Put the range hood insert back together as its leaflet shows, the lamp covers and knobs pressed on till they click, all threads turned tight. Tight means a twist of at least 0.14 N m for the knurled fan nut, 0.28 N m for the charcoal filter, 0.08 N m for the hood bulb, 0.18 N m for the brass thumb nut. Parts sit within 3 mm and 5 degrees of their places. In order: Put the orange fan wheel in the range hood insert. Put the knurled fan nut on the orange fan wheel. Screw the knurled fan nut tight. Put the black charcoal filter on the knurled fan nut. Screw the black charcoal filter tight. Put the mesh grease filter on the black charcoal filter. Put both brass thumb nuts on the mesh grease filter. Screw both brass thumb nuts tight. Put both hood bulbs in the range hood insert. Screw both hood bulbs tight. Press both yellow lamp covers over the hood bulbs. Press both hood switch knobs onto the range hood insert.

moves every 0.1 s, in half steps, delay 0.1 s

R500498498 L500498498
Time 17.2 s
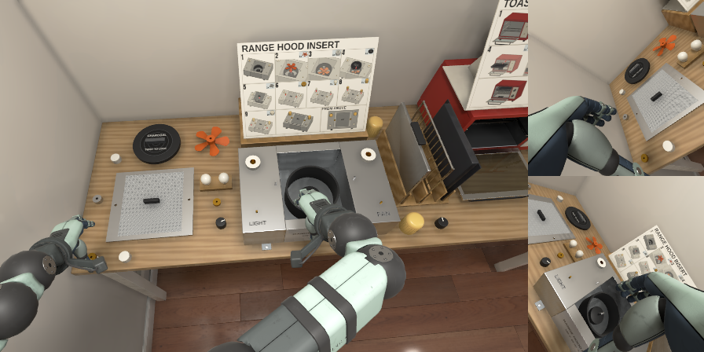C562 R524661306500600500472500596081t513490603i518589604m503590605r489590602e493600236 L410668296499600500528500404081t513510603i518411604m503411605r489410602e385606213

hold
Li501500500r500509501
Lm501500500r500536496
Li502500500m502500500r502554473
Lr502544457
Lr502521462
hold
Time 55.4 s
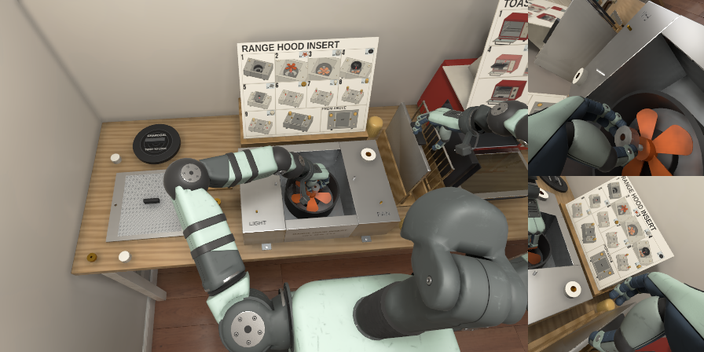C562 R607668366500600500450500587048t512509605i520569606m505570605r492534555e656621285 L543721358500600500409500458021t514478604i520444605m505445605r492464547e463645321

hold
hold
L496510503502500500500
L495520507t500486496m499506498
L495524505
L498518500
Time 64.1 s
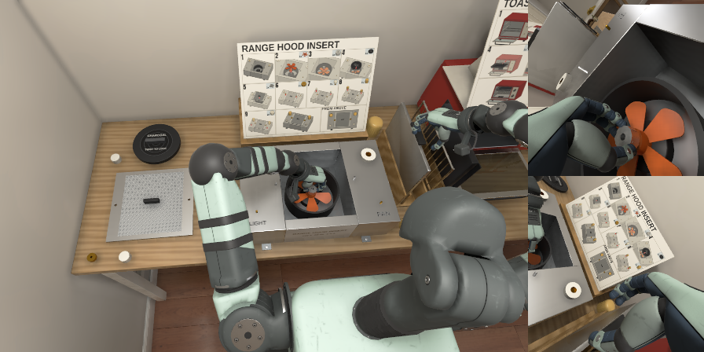C562 R607668366500600500450500587048t512509605i520569606m505570605r492534555e656621285 L543727359500600500400500496020t513477604i520443605m504445605r492465548e480634323

L498498498500610500500
L498498498500610500500
L498500498500610500500
L498500498500610500500
L498500498500608500500
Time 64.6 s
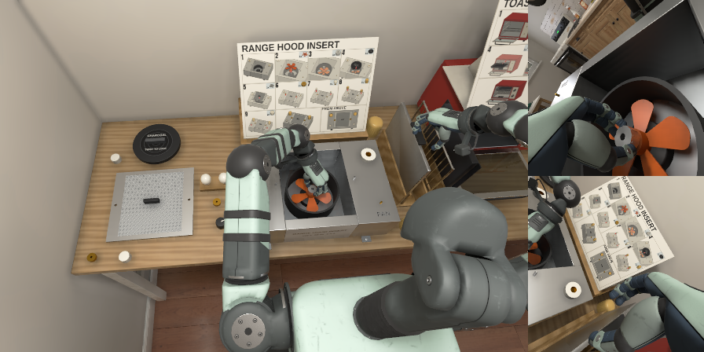C562 R607668365500600500450500587048t512509605i520569606m505570605r492534555e656621285 L543728360501600500443500582020t513477604i520443605m504445605r492464547e499644328

L498500498500604500500
L498498498500584502500t500486496r500499500
L498498498500560502500
L498500498500532500500
hold
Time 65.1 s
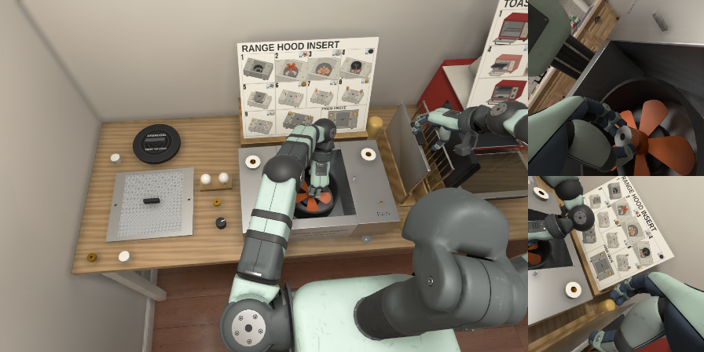C562 R607668365500600500450500587048t512509605i520569606m505570605r492534555e656621285 L543728360500600499506501600020t513477604i521443605m504445605r492463547e513652328

hold
hold
L498498498500502500500t500490497i499507498m501506498
L498498498500504500500t500497500i500502500m500502500
Lt500501500i500499500m499500500
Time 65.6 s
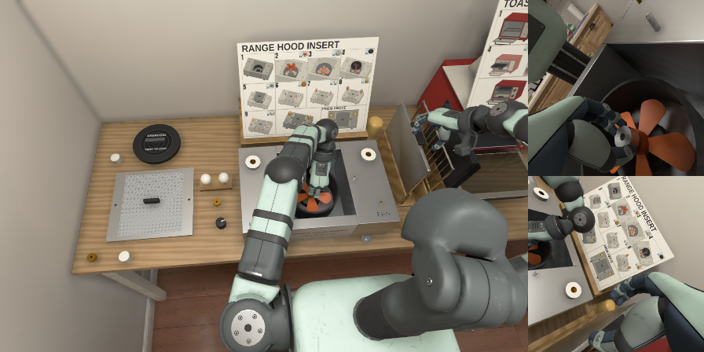C562 R607668366500600500450500587048t512509605i520569606m505570605r492534555e656621285 L543728360501600499509501600021t512477604i521443606m505444606r492463547e514653328

Lm499500500
Lt500501500m500500499
L498500498502496500500t500501500i500499500m500499500
L498500498500478500500t500503500i500497500m500497500
L496498499500454500500t500507500i500493500m501493500r500501503
L495498497500424500500m501494499r500501504
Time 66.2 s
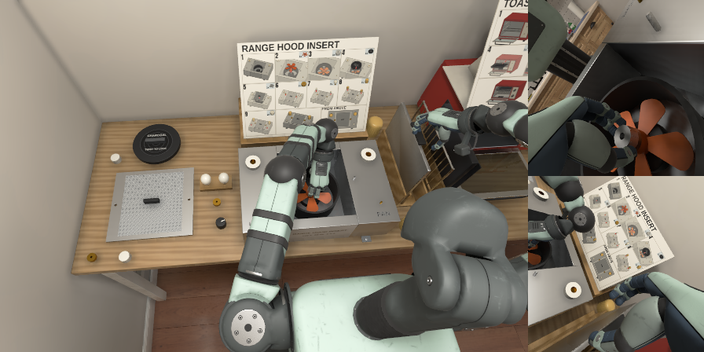C562 R607668366500600500450500587048t512509605i520569606m505570605r492534555e656621285 L543728360500600499498501600028t512480604i521439606m504440606r492463547e511652329

L495498497500400500500i499498499r500501504
L495498495500390500500i499500500m500499500r500501504
L497498494500388500500r500501504e407454488
L499496494500390500500
L497496496500390500500i500501500r500501502
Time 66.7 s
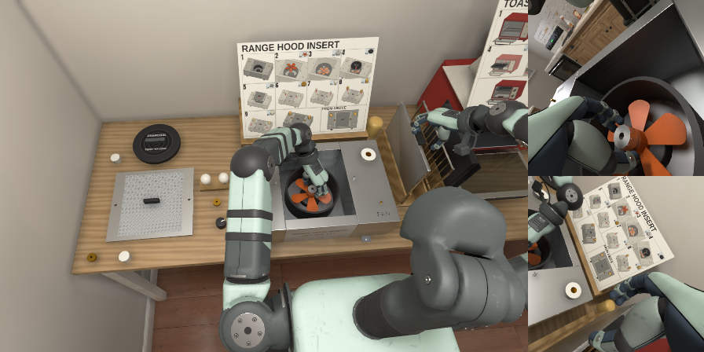C562 R607668366500600500450500587048t512509605i520569606m505570605r492534555e656621285 L543728360500600500420500560037t512485604i520435606m505435605r492465554e489639327

L498498498502390500500
L498498498502388500500
L497498496500390500500
L499498496500390500500
L500498498502390500500
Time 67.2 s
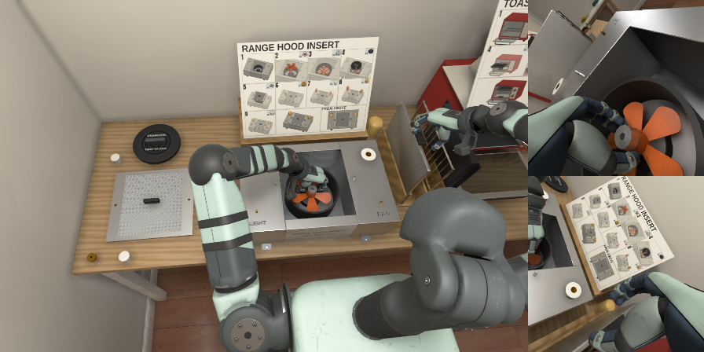C562 R607668365500600500450500587048t512509605i520569606m505570605r492534555e656621285 L542727359500600499407499464037t512485604i520436606m505435605r492466555e477631321

L500498498502390502500
L502498498500394500500
L504498499502400500500
L502500500502402502500
L502500500500398502500i500501500
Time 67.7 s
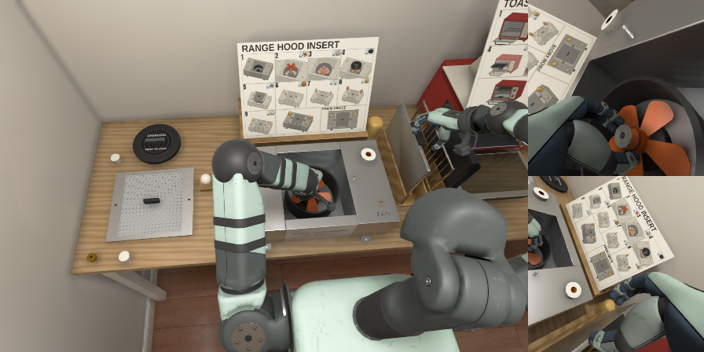C562 R607668366500600500450500587048t512509605i520569606m505570605r492534555e656621285 L542727359500600500475500403037t512485604i520436606m505436605r492466555e499625319

L500498500500406500500t501496500i500505500m500504500e597522499
L500500498502424500500t501495500i500506500m500505500e560536509
L499500496500456502500i500506500m500505500
L497502496500486502500t500496500i500506500m500505500e509516507
L498500498500502500500t500496500i500501500m501505500
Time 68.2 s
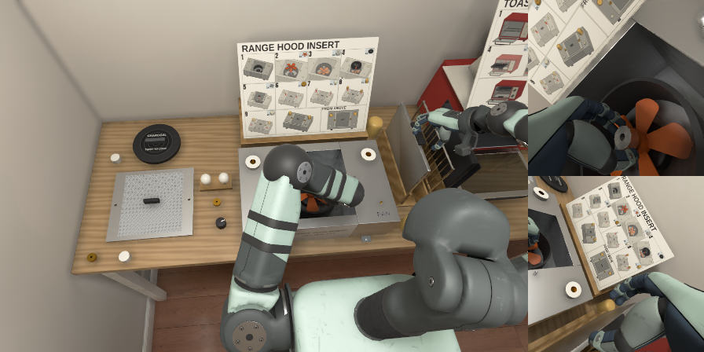C562 R607668366500600500450500587048t512509605i520569606m505570605r492534555e656621285 L543727359499600500537500407027t513481604i520442606m505441605r492466555e513630320

Lm501505500
Lt499500500i500503499m500501500
Lt500494498i499507498m500504498
L499500496500514500500t501489497i499510498m499506497r500500497
L497498496500534500500t501487497m500507497
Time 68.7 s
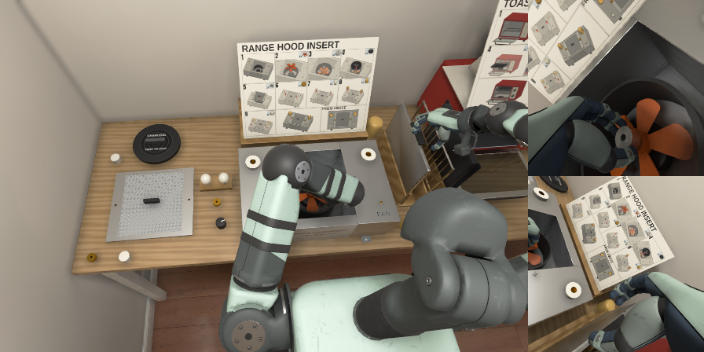C562 R607668366500600500450500587048t512509605i520569606m505570605r492534555e656621285 L543727359500600500535500406023t513478604i520443605m505443605r492466555e512630320

L497498496500562500500t501487497i499509498m500508498
L497498496500586498500t501485496i498510497m500508497r500500498
L495498497500598498500r500500498
L495498497500600498500r500500498e388500497
L495498497500602500500t500486496r500500498
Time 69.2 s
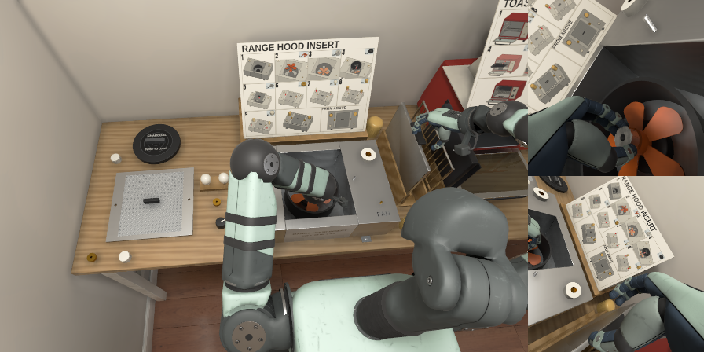C562 R607668366500600500450500587048t512509605i520569606m505570605r492534555e656621285 L543727359500600500469500405021t514477604i520444606m505444605r492466551e489627321

L495498497500606500500
L495498497500608498500r500499498
L496498499500610498500
L496498499500612498500
L496498499500610498500
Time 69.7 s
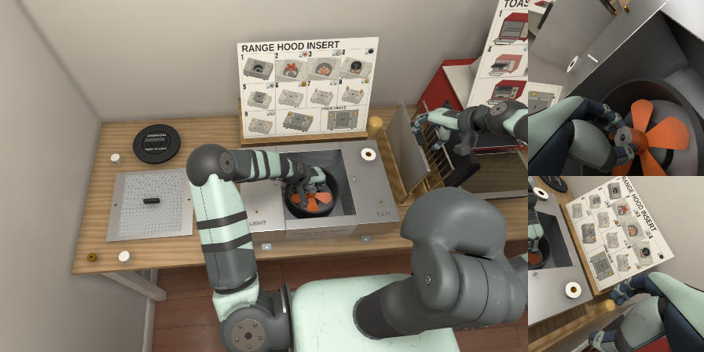C562 R607668366500600500450500587048t512509605i520569606m505570605r492534555e656621285 L543727359500600500404500471021t514477604i520444606m505444605r492465548e478633322

L496498499500610500500t499486496i499510497r500499499
L496498501500610500500
L496500501500610500500
L496500501500610500500
L498500500500608500500
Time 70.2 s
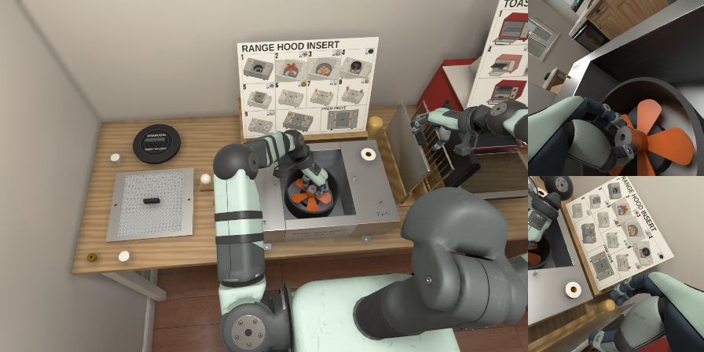C562 R607668365500600500450500587048t512509605i520569606m505570605r492534555e656621285 L543728359501600500424501564021t513477604i520444605m505444605r492464547e495642328

L498500500500610500500
L498498500500602502500
L498498500500580502500
L498498500500554502500
L498498500502526500500
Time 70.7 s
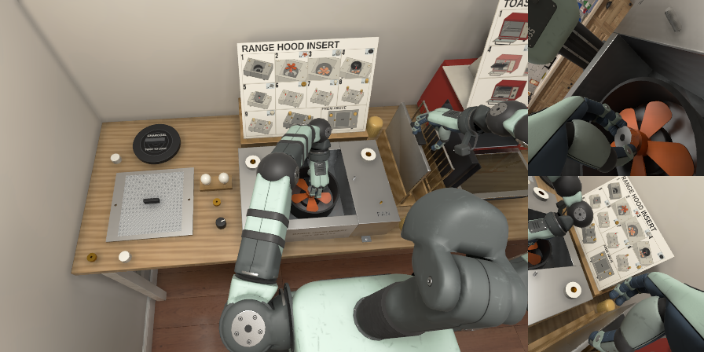C562 R607668365500600500450500587048t512509605i520569606m505570605r492534555e656621285 L543728360501600499498501600021t513477604i520444605m505443605r492464547e513652328

L498498500502508500500
hold
hold
L498498500500502502500t500492498i499506499m500505498
L498498500500506502500t500499500i500501500m500501500
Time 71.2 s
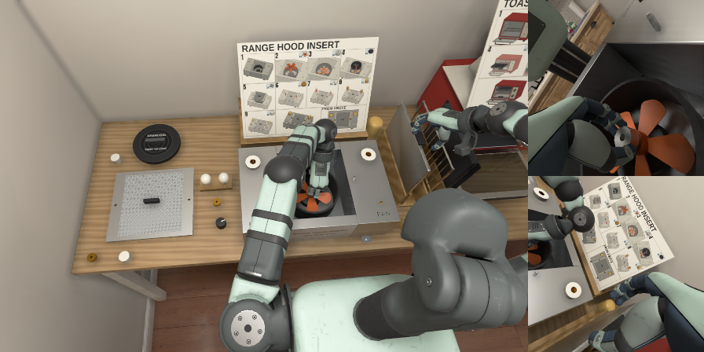C562 R607668365500600500450500587048t512509605i520569606m505570605r492534555e656621285 L543728360501600499506501600021t513477604i520444605m505443605r492464547e514652328

Lt500501500i500499500m500499500
hold
Lt500501500i500500499
L498500498502496500500t500501500i500500499m500500499
L498498498502478500500t500504500i500497500m500497500
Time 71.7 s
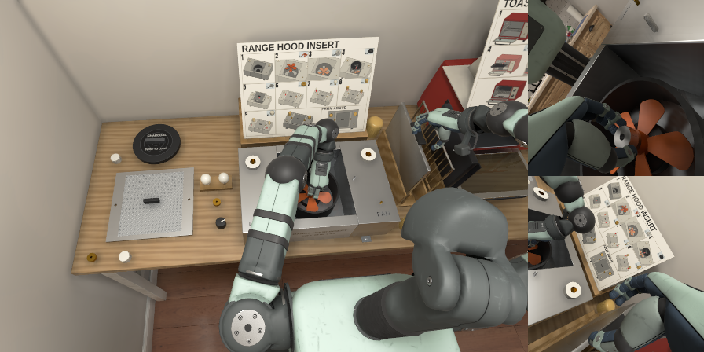C562 R607668366500600500450500587048t512509605i520569606m505570605r492534555e656621285 L543728360500600499509501600025t513478604i521441605m505441605r492464547e514652328

L498498498500454500500t500506500i499493500m500494500r500501503
L497498496500424500500t500506500i499493500m500493500r500501504
L495500497500400500500m500497500r500501505
L495498497500390500500i499500500r500501505
L495496495500388500500i500501500m500502500r500501504e405456489
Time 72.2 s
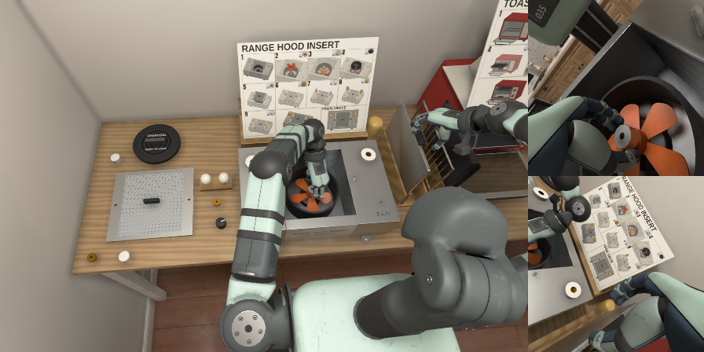C562 R607668366500600500450500587048t512509605i520569606m505570605r492534555e656621285 L543728360500600500450500587038t513485604i520434605m505434605r492466552e499644329

L497496494500390500500i500502500m500501500
L497496496502390500500
L499498496502390500500r500500501
L499498496500388500500
L500498498500390500500
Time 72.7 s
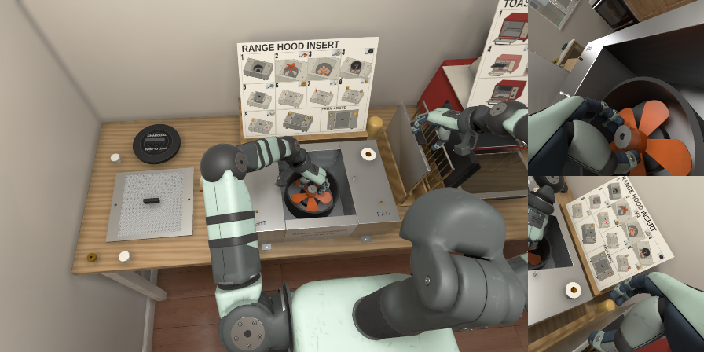C562 R607668366500600500450500587048t512509605i520569606m505570605r492534555e656621285 L543728359499600500400499504037t513485604i520436605m505436605r492466555e479634323

L498498498502390500500
L500498498502390500500
L500498498502390500500e547482501
L502500498502394500500e551502512
L502500498500400500500e568516520
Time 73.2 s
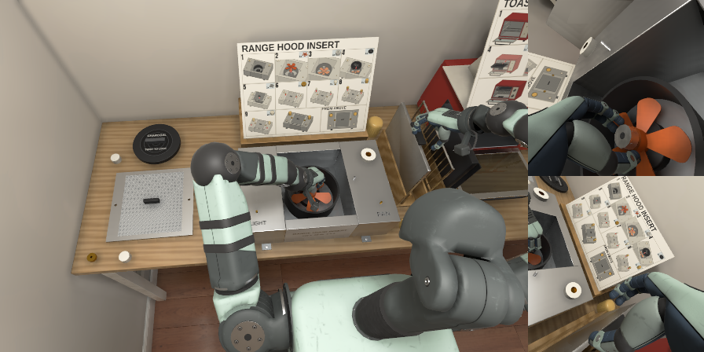C562 R607668365500600500450500587048t512509605i520569606m505570605r492534555e656621285 L542727359500600500443500418037t513485604i520436605m505436605r492466556e484629321

L500500498500402500500
L500498500500400502500
L502498498500408502500t500497500i500503500m500504500
L504500497500424502500t500496500i500505500m500505500
L500502498500452502500t500496500i500505500m500505500e549522502
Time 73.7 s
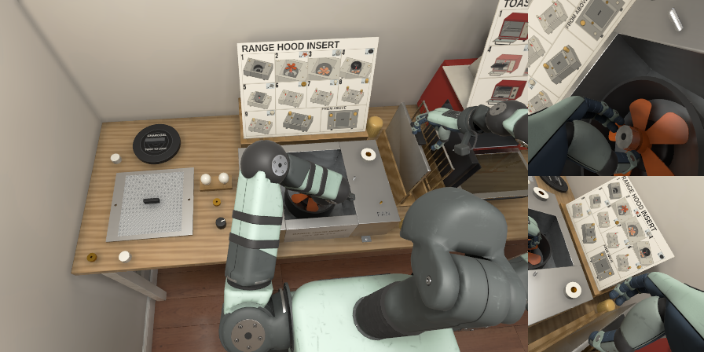C562 R607668366500600500450500587048t512509605i520569606m505570605r492534555e656621285 L543727359500600500524500403034t513484604i520438605m505438605r492466556e509632322

L498500498500482500500t500496500i500505500m500505500
L496500499500500500500t500497500i500505500m500505500
Lt500497500i500505500m500505500
Lt500497500i500500499m500505500
Lt500498499i500502499m500502499
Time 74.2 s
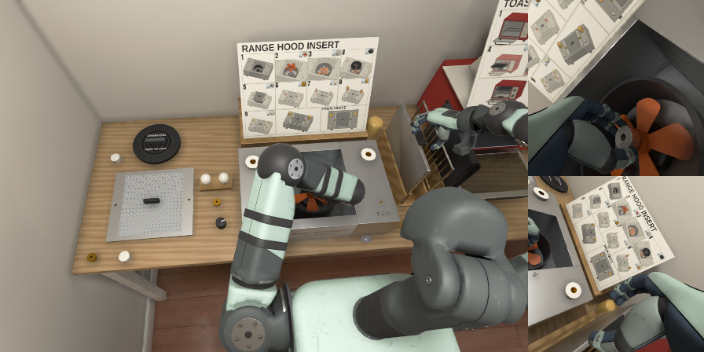C562 R607668366500600500450500587048t512509605i520569606m505570605r492534555e656621285 L543727359500600500536500407024t513480604i520443606m505444606r492466556e510633322

L499498496500514500500t500492498i499506499m500504498r500500498
L499498496500534500500t501486496i499509498m500507496
L497498496500558498500t501485496i498510497m500509496r500500497
L497498496500580498500i499511497
L497498496500594498500r500500498
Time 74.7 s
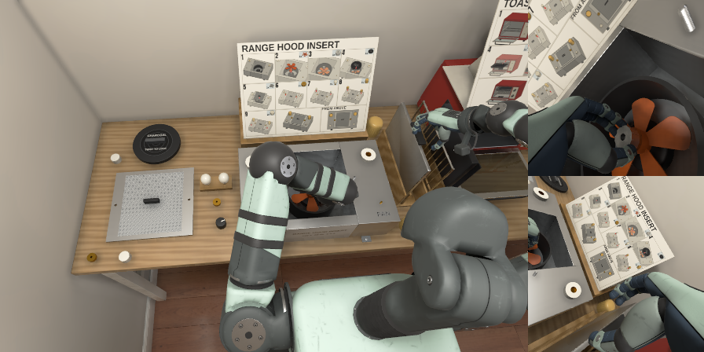C562 R607668366500600500450500587048t512509605i520569606m505570605r492534555e656621285 L543728359499600500507500400021t513477604i520444605m505445605r492466553e499630322

L497498496500598498500r500500498e399488489
L497498496500602498500r500500498e421488484
L497496496502606498500
L497496496502608498500i498510497r500500498
L497498496500610498500
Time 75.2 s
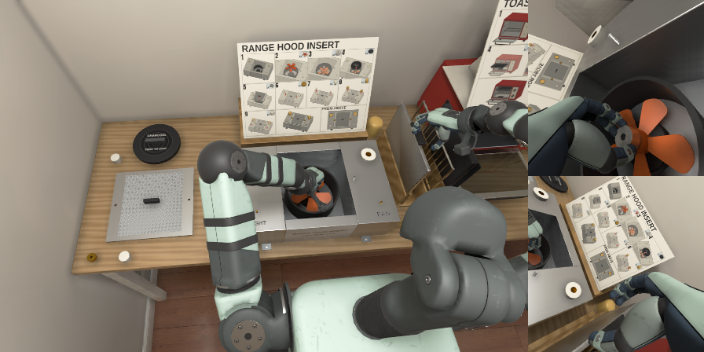C562 R607668366500600500450500587048t512509605i520569606m505570605r492534555e656621285 L543728359500600500426500433021t513477604i521444605m505445605r492466550e478630320

L497498496500612498500
L497498496500612500500r500499498
L498498498500610500500
L496498499500610500500
L496498499500610500500
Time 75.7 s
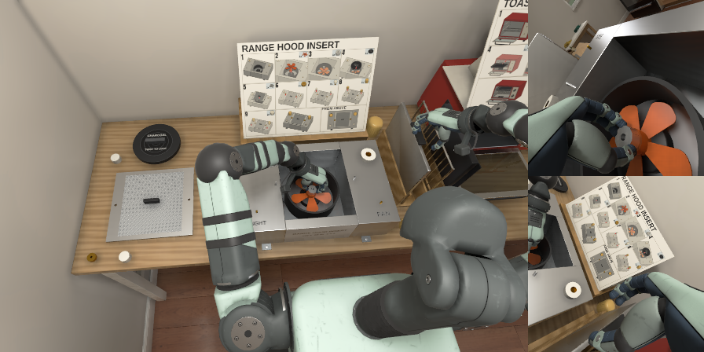C562 R607668366500600500450500587048t512509605i520569606m505570605r492534555e656621285 L543728360500600500403500526021t513478604i520444605m505445605r492465548e485638326

L496498499500610500500r500499499
L496500499500608500500
L496500499500608500500
L496498499500604500500
L498498500500586500500
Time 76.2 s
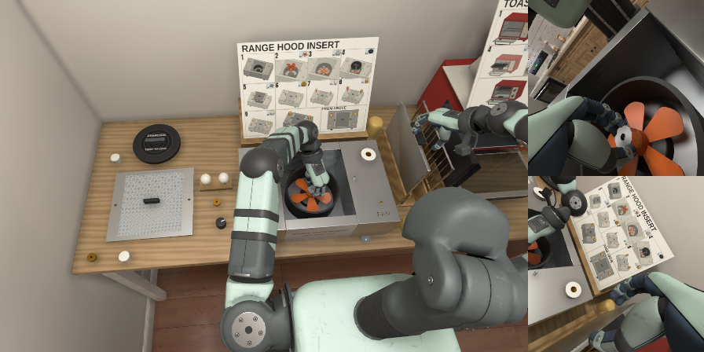C562 R607668365500600500450500587048t512509605i520569606m505570605r492534555e656621285 L543728360501600500469500595020t513477604i520444605m505445605r492464547e507649329

L498498500500560502500
L496498499500530502500
hold
hold
L496498501502502500500t502490498i499507498m500506498
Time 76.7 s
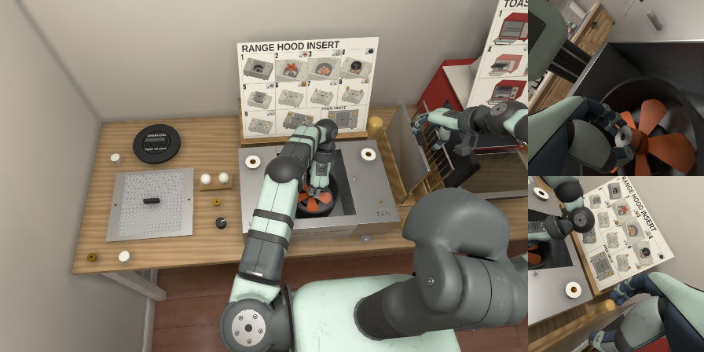C562 R607668366500600500450500587048t512509605i520569606m505570605r492534555e656621285 L543728360500600499506501600020t513477604i520444605m505445605r492464547e514652328

L496498501502506500500t500497500i500502500m500502500
Lt500501500i500499500m500499500
hold
Lt500501499m500500499
L496500499500494500500t500501500i500500499m500500499
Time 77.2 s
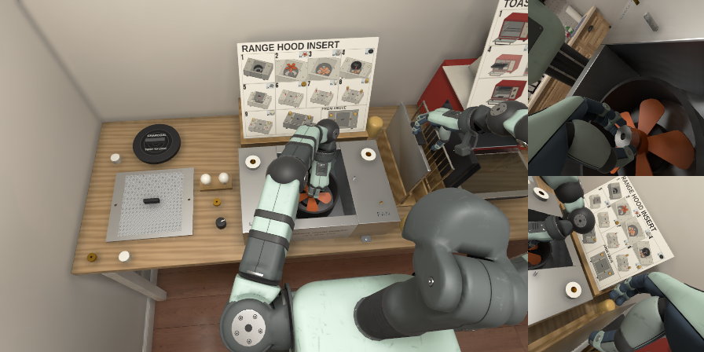C562 R607668366500600500450500587048t512509605i520569606m505570605r492534555e656621285 L543728360500600499510501600024t513478604i521441606m505442606r492464547e514653328

L495500497500476500500t500504500i500498499m500498499
L495498497500450500500t500506501i500494500m500493500r500501503
L496498499502422500500i499494500m500493500r500502505
L497498496502400500500i499497500m500496500r500502505
L497498494500390500500t500502500m500499500r500501505
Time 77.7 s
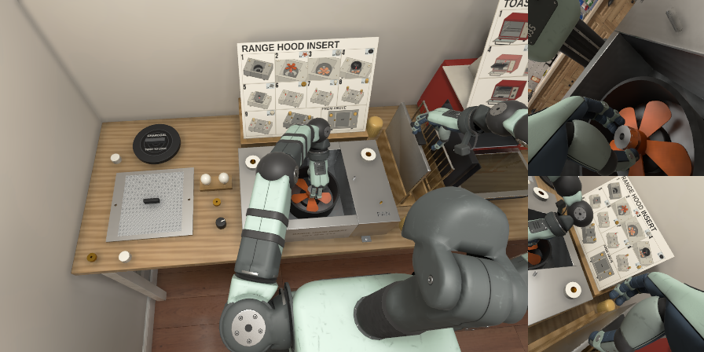C562 R607668366500600500450500587048t512509605i520569606m505570605r492534555e656621285 L543728360500600500468500595036t513484604i520436605m505436605r492466550e503647329

L497496496500388500500r500500504e405458489
L497496496500390500500
L497498496500390500500
L497498496500390498500r500500501
L497498496502390500500
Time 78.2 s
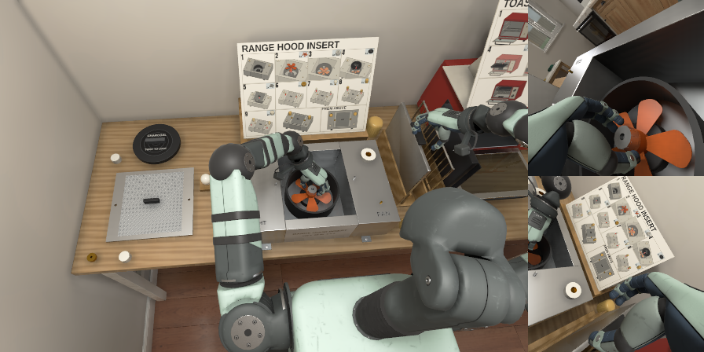C562 R607668366500600500450500587048t512509605i520569606m505570605r492534555e656621285 L543728359500600500403500523037t513485604i520436605m505435605r492466555e481636324

L499496496502390500500
L500498498500390500500
L500498498500392500500e515480494
L500498498502392500500
L502500498502398502500e554498512
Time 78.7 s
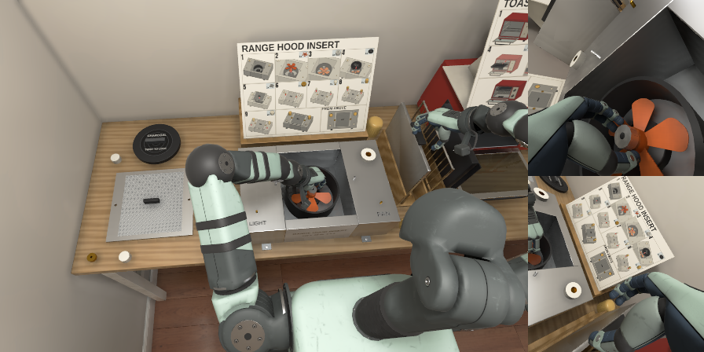C562 R607668365500600500450500587048t512509605i520569606m505570605r492534555e656621285 L542728359500600499427500431037t513485604i520436605m505435605r492466555e480629320

L502500498500402502500e568516520
L502500498500402500500
L502500500500400502500
L502498500502406502500t500497500i500502500m500503500
L502498498502424502500t500495500i500504500m500504500
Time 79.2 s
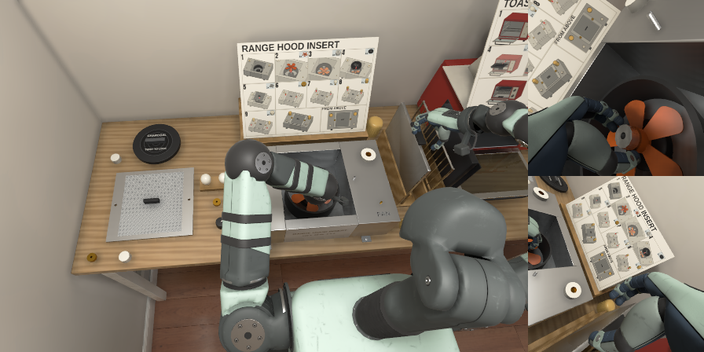C562 R607668366500600500450500587048t512509605i520569606m505570605r492534555e656621285 L543728359500600500508500400037t513485604i520436605m505435605r492466555e504631322

L500500498500448500500m500504500
L498502498500480500500t500496500i500504500m500504500
Lt500496500i500504500m500504500
Lm500504500
L499498496500502500500t500496500i500499500m500504500
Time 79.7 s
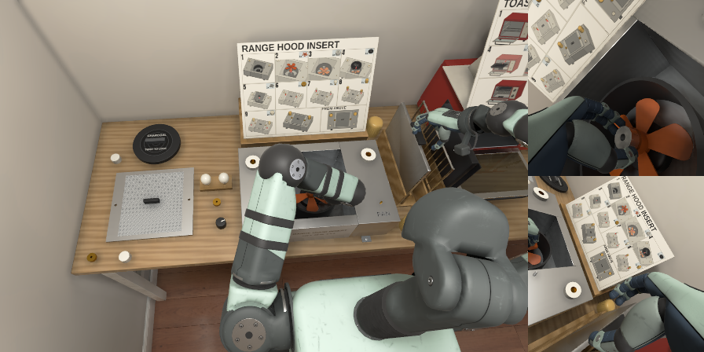C562 R607668366500600500450500587048t512509605i520569606m505570605r492534555e656621285 L543728359500600500537500407025t513479604i520441605m505442605r492466555e511633322

L499498496t500499500i499500500m500501500
L499498496500510500500t500493498i499504499m500503498r500500499e486504504
L498500498500530500500t501489497i499507499m500506498r500500497
L498500498500556500500t500492498i500506499m500505498
L495498497500580500500t500491498i500506499m500506499
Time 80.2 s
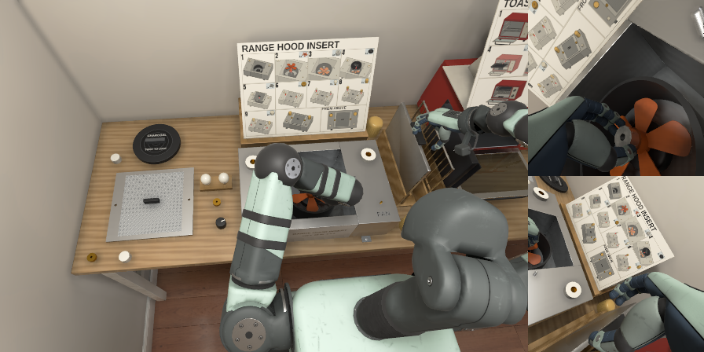C562 R607668366500600500450500587048t512509605i520569606m505570605r492534555e656621285 L543728359499600500522500402022t513477604i519442605m505443605r492466554e504632323

L495498497500594498500i500505499r500500498
L496498499500598498500t500489497m500506498r500500498e395488490
L496498499500600498500t500488496i499507498m500507497r500500498e421486484
L498498498500604500500t499486496m500508497r500500498
L498498498500606498500i499508498r500500498
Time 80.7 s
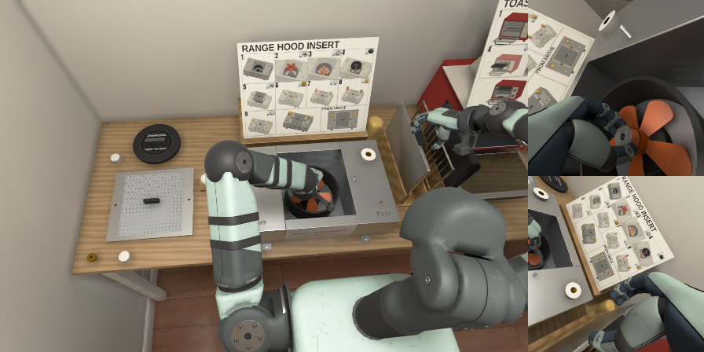C562 R607668366500600500450500587048t512509605i520569606m505570605r492534555e656621285 L543728359499600500441500419021t514476604i520442605m505443605r492466551e481629321

L496498499500610498500r500500498
L496498501500610498500t499488497i499506499m500507498r500499498
L498498500500610498500t499487496i499507498m500508497
L498498500502610500500
L498498500502610500500r500499499
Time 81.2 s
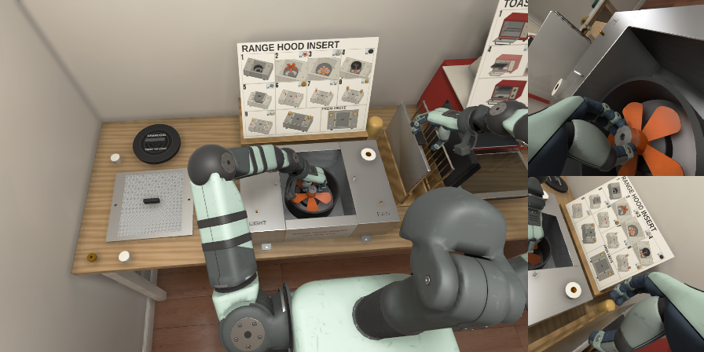C562 R607668366500600500450500587048t512509605i520569606m505570605r492534555e656621285 L543728359501600500400501504021t514476604i520442605m505443605r492465548e481636324

L498498500500610500500
L498500500500610500500
L500500500500610500500
L500498498500610502500
L500498498500606502500
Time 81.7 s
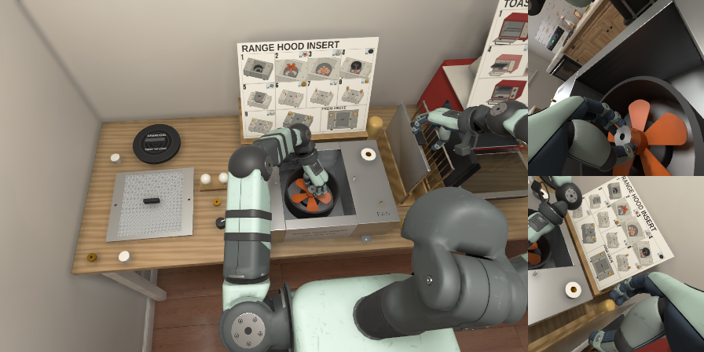C562 R607668366500600500450500587048t512509605i520569606m505570605r492534555e656621285 L543728360501600500449501586021t514476604i520442605m505442605r492465547e502647329

L500498498500586502500t499490497i499506499m500507498r499499500
L500498498500562500500t498492498i499505499m500506498
L500498498500534500500t498491498i499506499m500507498
Lt499489497m500508497
Lt499490497m500507497
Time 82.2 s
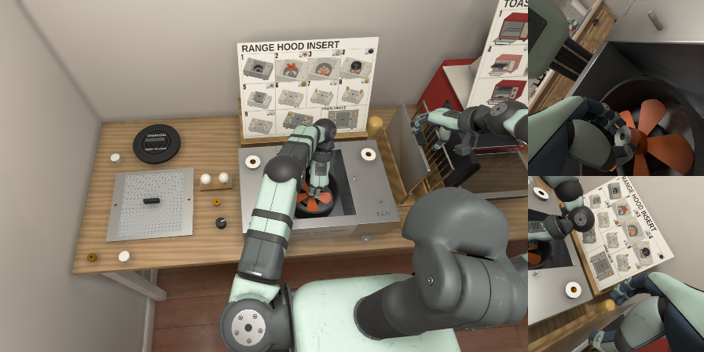C562 R607668365500600500450500587048t512509605i520569606m505570605r492534555e656621285 L543728360500600499505501600021t513476604i520442605m505442605r491464547e514652328

L498500498502500500500t499489496m500508497
Lt499487496i499507498
Lm500509497
Lt499490498i499506499m500507498
L498498498500504500500t500497499i500502499m500502499
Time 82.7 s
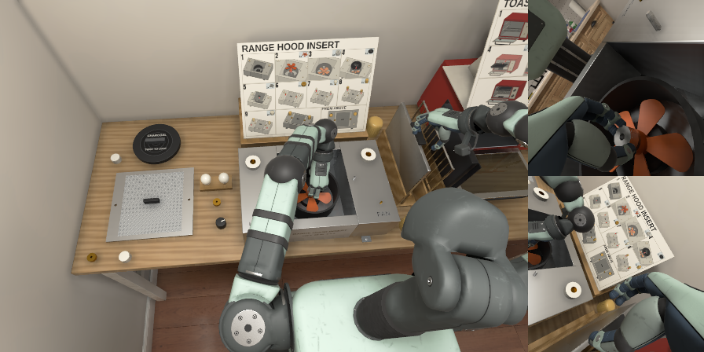C562 R607668365500600500450500587048t512509605i520569606m505570605r492534555e656621285 L543728360500600500506500600021t513476604i520442605m505442605r491464547e514652328

L498498498500506500500t500501500i500499500m500499500
L500498498500506500500
Lt500501500i500499500m500499500
L497500496t500501500
L497500496500496500500t500503500i500497500m500497500
